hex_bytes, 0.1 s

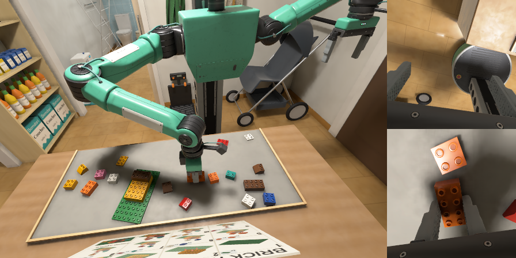R -28 534 378, 1 100 0, 3 0 -100, 30. L 516 248 655, 0 100 0, -99 0 -17, 110. Base. Camera 567, -4 65 76, 100 7 0

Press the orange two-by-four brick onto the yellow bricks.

7958247738017FF81CD55800800800800800800000800800800
